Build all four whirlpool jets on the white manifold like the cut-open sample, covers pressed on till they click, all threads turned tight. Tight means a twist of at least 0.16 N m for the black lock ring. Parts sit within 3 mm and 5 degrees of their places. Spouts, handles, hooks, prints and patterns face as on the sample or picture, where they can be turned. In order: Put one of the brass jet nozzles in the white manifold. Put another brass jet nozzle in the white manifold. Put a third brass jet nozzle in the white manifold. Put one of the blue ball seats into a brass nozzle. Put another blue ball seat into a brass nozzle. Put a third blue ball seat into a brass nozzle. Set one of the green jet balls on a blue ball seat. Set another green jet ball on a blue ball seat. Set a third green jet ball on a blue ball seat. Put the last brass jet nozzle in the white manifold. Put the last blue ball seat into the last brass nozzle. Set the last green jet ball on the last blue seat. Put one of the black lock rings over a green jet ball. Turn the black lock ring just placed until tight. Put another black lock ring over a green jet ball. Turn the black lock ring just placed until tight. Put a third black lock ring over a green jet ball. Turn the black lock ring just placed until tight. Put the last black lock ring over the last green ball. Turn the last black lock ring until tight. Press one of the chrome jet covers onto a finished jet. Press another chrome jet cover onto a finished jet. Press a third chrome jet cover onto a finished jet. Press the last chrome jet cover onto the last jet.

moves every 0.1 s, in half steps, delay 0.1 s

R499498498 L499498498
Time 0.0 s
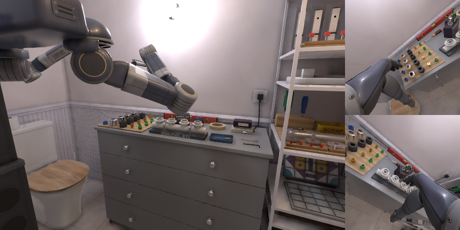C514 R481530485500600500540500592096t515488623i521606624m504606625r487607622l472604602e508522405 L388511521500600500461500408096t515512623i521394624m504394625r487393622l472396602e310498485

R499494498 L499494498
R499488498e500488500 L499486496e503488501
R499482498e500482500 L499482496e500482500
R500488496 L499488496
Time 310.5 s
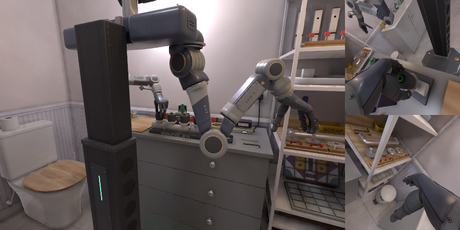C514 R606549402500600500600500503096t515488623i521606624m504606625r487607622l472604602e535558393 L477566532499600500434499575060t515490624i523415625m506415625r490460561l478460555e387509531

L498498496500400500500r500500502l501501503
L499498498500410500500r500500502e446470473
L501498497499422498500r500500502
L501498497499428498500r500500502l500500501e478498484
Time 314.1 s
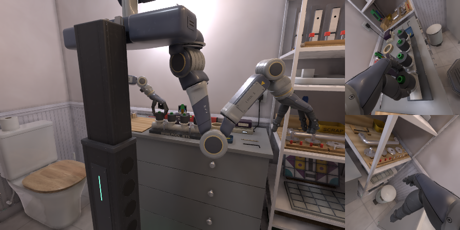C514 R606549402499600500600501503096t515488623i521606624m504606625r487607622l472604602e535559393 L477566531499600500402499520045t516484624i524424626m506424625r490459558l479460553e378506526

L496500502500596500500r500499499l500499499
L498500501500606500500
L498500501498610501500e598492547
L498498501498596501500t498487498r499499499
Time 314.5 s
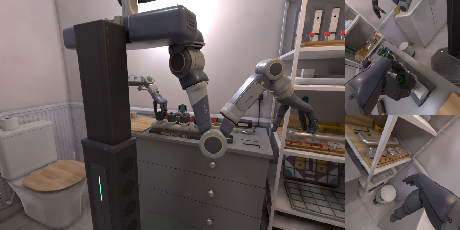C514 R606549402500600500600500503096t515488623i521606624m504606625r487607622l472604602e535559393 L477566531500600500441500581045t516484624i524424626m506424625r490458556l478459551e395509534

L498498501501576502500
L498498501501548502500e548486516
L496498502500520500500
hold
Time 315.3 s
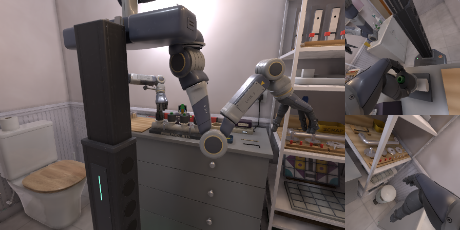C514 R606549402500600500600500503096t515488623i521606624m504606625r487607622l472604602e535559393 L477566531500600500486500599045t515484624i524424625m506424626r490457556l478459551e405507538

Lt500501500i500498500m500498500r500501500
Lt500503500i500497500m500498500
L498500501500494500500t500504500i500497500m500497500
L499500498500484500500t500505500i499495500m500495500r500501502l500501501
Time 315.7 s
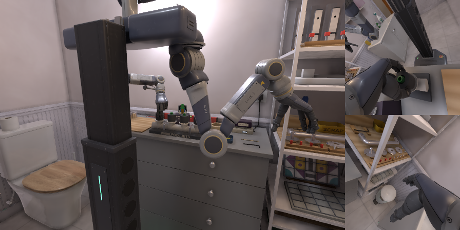C514 R606549402500600500600500503096t515488623i521606624m504606625r487607622l472604602e535559393 L477566531500600500482500598052t515487624i524419625m506420626r490458556l478459551e404507538

L499500498500464500500t500503500i499497500r500501504l501503503
L497498499500440500500m500498500l501502505e445510481
L496498497500416500500r500501506
L496500497500402500500e413506461
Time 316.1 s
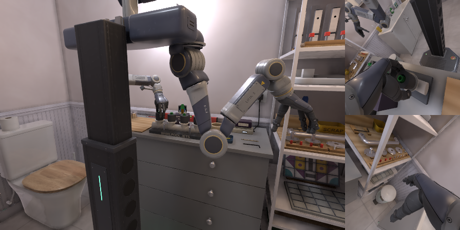C514 R606549402499600500600501503096t515488623i521606624m504606625r487607622l472604602e535558393 L477566532499600500441499581058t515490624i523417626m506416626r490460561l479461556e392510533

L496498497500398500500r500500504l500500502
L497498499500398500500r500500502e428488460
L499498498499408498500r500500502l500500502
L501498497499420498500
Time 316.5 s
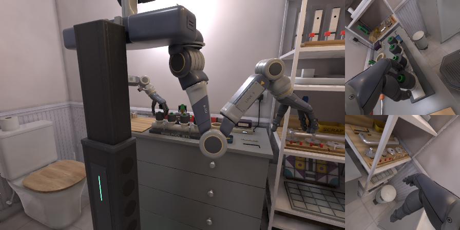C514 R606548402500600500600500503096t515488623i521606624m504606625r487607622l472604602e535558393 L477566532499600500402499519058t515490624i523417626m506416626r490460565l478461558e377507525

L501500497500426500500l501500502e479498486
L499500498500426500500
L499498498500426500500
L499498498500424500500
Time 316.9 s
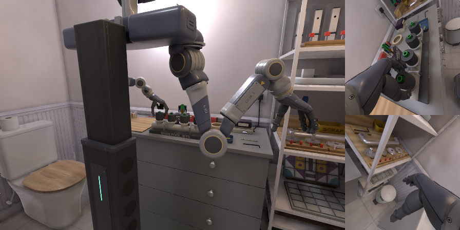C514 R606549402499600500600500503096t515488623i521606624m504606625r487607622l472604602e535559393 L477566531499600499405499470058t515490624i523417626m506416626r490460566l479461560e374508523

L500498500502412499500
L501498502502400499500
L499498503500394500500
L498500501501396502500e617566519
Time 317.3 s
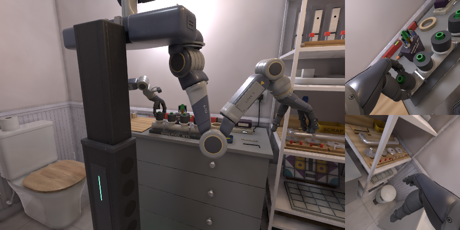C514 R606549402500600500600500503096t515488623i521606624m504606625r487607622l472604602e535559393 L477565531501600499454500411058t515490624i523417626m506416626r490460566l479461560e388529523

L497502499501412502500
L497502499501434502500
L496502497499464503500
hold
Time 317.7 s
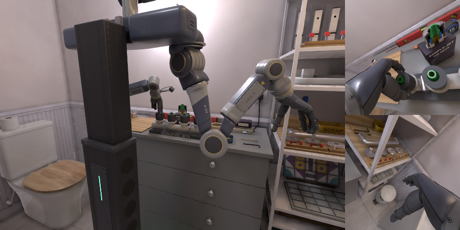C514 R607549402499600500600501503096t515488623i521606624m504606625r487607622l472604602e535559393 L478566531501600500503500400058t515490624i523417626m506416626r490460566l479461560e405537523

hold
hold
L498500501500502500500t500495500i500504500m500505500
L500498500500506500500i500505500
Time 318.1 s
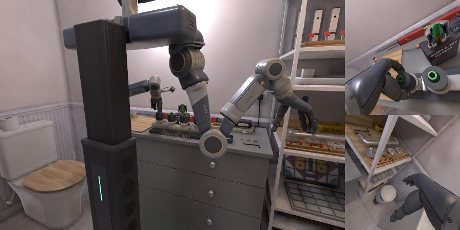C514 R606549402500600500600500503096t515488623i521606624m504606625r487607622l472604602e535559393 L477566531500600500503500400056t515489624i523417626m506417626r490460566l479461560e405537524

Lt500495500i500505500m500506500
Lt500501500i500505500m500506500
L497500499500506500500i500505500m500506500
L497500499500516500500i500505500m500501500e482486505
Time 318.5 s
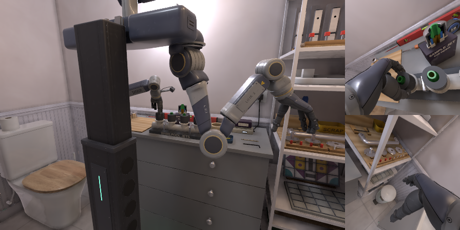C514 R606549402499600500600501503096t515488623i521606624m504606625r487607622l472604602e535559393 L477566531500600500500500400049t515487624i523423626m506423626r490460566l479461560e405537524

L496500497500536500500i500505500m500500499
L498500496500560500500t500495500i500502500m500503499
L498500496500584500500t500489499i500504499m500506498r500499498l500500498e403448491
L496498497500600500500t501484498i499507498m500508498r500500497
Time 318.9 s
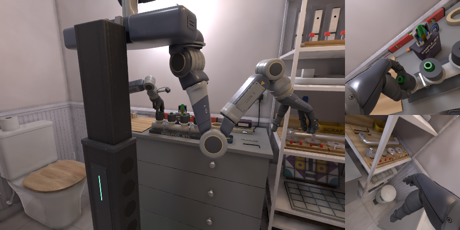C514 R606549402499600500600501503096t515488623i521606624m504606625r487607622l472604602e535558393 L478566532499600500457500410047t515487624i524425626m506425625r490460566l479461559e390529523

L496500497499602498500i499508498m500508498r500500497l501500497
L498500496499600498500t500487498r500500497e431410497
L496498497499590498500i499509499r500500497l501499497
L496498497499578498500r500500497
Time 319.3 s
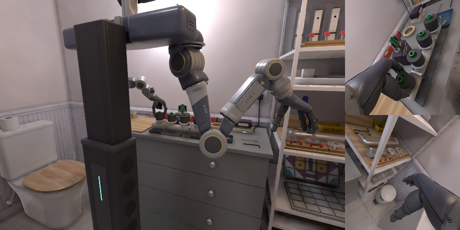C514 R606549402500600500600500503096t515488623i521606624m504606625r487607622l472604602e535559393 L477566531499600500410499456045t516485624i523424625m506425625r490460562l479461556e376515522

L497498499500572500500t499489499r500500497l500500498
L496498500500572500500r500499497l500500498
L496500500500572500500
L496498500500576500500m500509498r500499498l500499498e531550509
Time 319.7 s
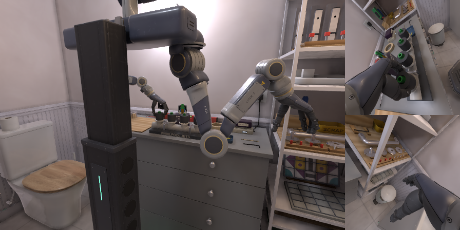C514 R606549402499600500600501503096t515488623i521606624m504606625r487607622l472604602e535559393 L478566531499600500401499517045t516485624i523424626m506425625r490459558l479460553e377504526

L496500500498588501500
L496500500498602501500
L496500500500608500500r499499499l500499499
L496500502500606500500e594488544
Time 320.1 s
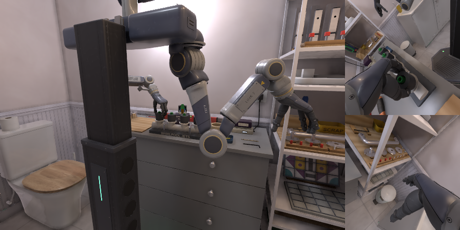C514 R606549402499600500600501503096t515488623i521606624m504606625r487607622l472604602e535558393 L478566531500600500438500579045t515484624i523424626m506425625r490459557l478459552e391511532

L496500502498590501500
L496498502501568502500r500499499
L496498502501540502500
hold
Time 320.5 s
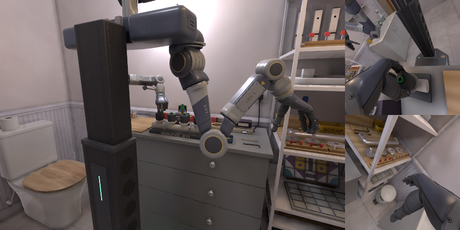C514 R606549402499600500600501503096t515488623i521606624m504606625r487607622l472604602e535559393 L478566531500600500485500599045t515485624i523424626m506425625r490457556l478459551e405509538

hold
L495500503500498500500t500491499i500508499m500507498
L495500503500494500500t500497500i500503500m500503500
Lt500501500i500499500m500499500
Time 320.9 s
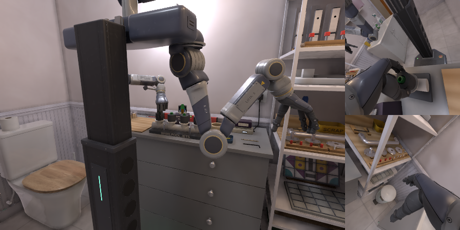C514 R606549402499600500600500503096t515488623i521606624m504606625r487607622l472604602e535558393 L478566531501600500485500599045t515485624i524424626m506425625r490457556l478459551e405509538

L496500502501498502500t500502500i499498500m500498500
L496500502501494502500t501503500i499497500m500497500e498494501
L498500501500486500500t501504500i500497500m500497500e490498498
L497498499500464500500t500504500i500495500m500494500r500502503l501502502
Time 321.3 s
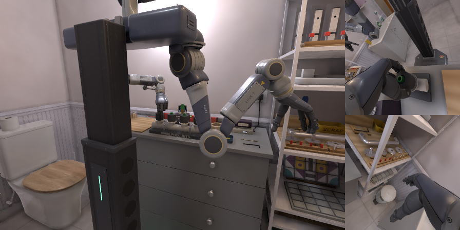C514 R606549402499600500600501503096t515488623i521606624m504606625r487607622l472604602e535558393 L477566532500600500478500598053t515488624i523420626m506420626r490457556l478459551e403508537

L496498497500440500500t500502500i500496499m500495499r500502506l501502505e443512480
L496498497500416500500i500498499m500497499r500502506l501502505
L497500499500400500500m500500499r500500502e415508460
L497498499500396500500m500501500r500500502l500500502
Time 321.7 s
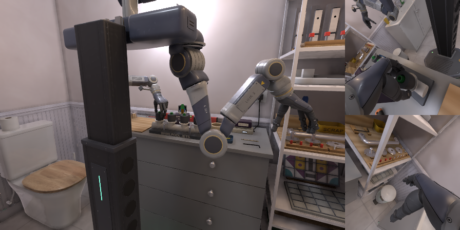C514 R606549402500600500600500503096t515488623i521606624m504606625r487607622l472604602e535559393 L477566532499600500426499568059t515490624i523416625m506416625r490460562l479461556e387511531

L499498498500400500500r500500502l500500502e426486461
L501498497499410498500
L499498498499420498500r500500502l500500502e465494475
L499500498500424500500r500500502
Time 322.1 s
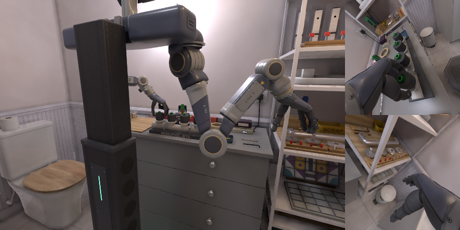C514 R606549402500600500600500503096t515488623i521606624m504606625r487607622l472604602e535559393 L477566531499600500400499505059t515490624i523416625m506417625r490460564l479461558e375508524

L500500496500426500500r500500502e491520487
L499498498500426500500
L498498501500422500500
L500498500502412499500
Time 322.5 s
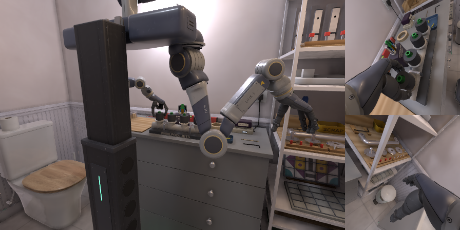C514 R606549402500600500600500503096t515488623i521606624m504606625r487607622l472604602e535559393 L477566531499600499410499457059t515490624i523416625m506417625r490460566l478461559e374513521

L501500502502402499500
L499498503501396502500e600576516
L498500501501396502500
L499502498501412502500e607550511
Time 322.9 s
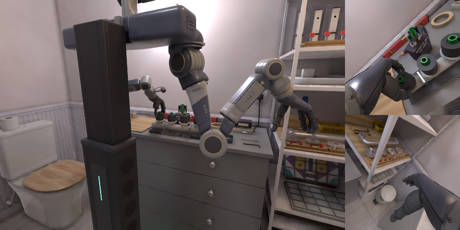C514 R606549402500600500600500503096t515488623i521606624m504606625r487607622l472604602e535558393 L477566532501600500472500404059t515490624i523416625m506417625r490460566l478461559e395534522

L498502496499434503500
L496500497501464502500
L496500500501488502500
L496500500
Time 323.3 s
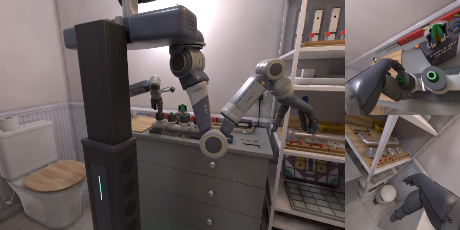C514 R607549402499600500600501503096t515488623i521606624m504606625r487607622l472604602e535559393 L477566531501600500504500400059t515490624i523416625m506417625r490460566l478461559e405538523

hold
Lt500496500i500505500m500504500
L499500498500504500500t500495500m500505500
L499500498500506500500t500495500i500505500m500505500
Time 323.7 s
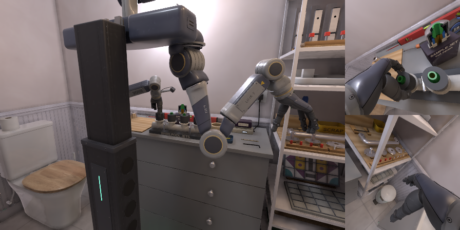C514 R606549402500600500600500503096t515488623i521606624m504606625r487607622l472604602e535559393 L477566531500600500503500400052t515487625i523420625m506420625r490460566l478461559e406538523

Lt500496500i500505500m500505500
L497498499500502500500t500501500m500505500
L497498499500506500500i500504500m500501500
L497500499500516500500t500493499i500501500m500502499r500500499
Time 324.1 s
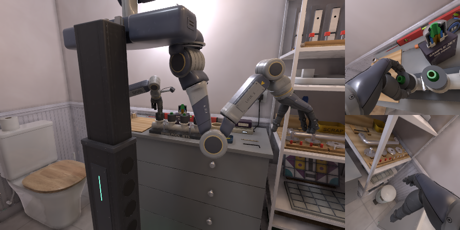C514 R606549402500600500600500503096t515488623i521606624m504606625r487607622l472604602e535559393 L477566531500600500500500400048t515487625i523424625m506423625r490460566l478461559e405538523

L497500499500538500500t500485498i500505499m500505498r500500497l501499498e454478503
L497498499500558500500t501480497i499508499m500508498
L497498499499574498500m500508498r500500497l501499497e411456492
L497498499499584498500t500481497i499510499m500510498r500500497
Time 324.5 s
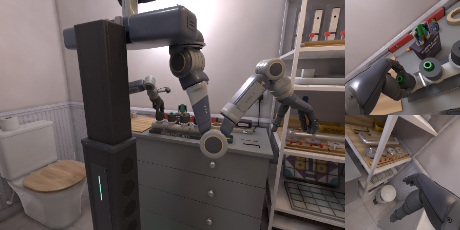C514 R606549402499600500600501503096t515488623i521606624m504606625r487607622l472604602e535559393 L477566531500600499459499409045t516484624i523425625m506424625r490460563l479460557e391531522

L497498499502586499500r500500497l500500498e413434488
L497500499500588500500r500500497l500500498
L497500499500586500500r500500497l500500498
L497500499499584498500
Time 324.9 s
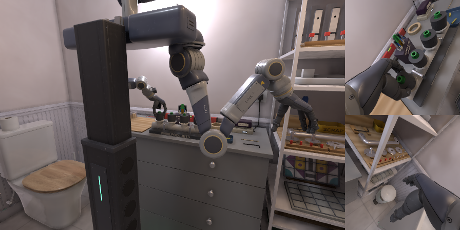C514 R606549402499600500600501503096t515488623i521606624m504606625r487607622l472604602e535559393 L477566531499600500412499453045t516484624i524425625m506424625r490460559l479460554e376515521

L496500500499580498500r500499498l500499498
L496500500499574498500
L497498499500568500500
L497498499500558500500t494482497r500499498l500499498
